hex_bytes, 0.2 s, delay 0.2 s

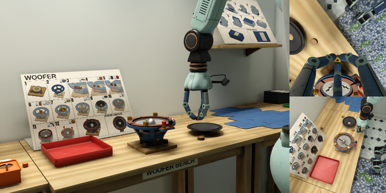R 178 207 992, -1 100 1, -61 0 -80, 11, tips 0 -13 147, 11 7 146, -13 7 147. Base. Camera 321, 0 14 99, 100 3 0

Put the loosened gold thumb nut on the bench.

8007FC9B880180AA8DFFF800800800800800800800800800800800800
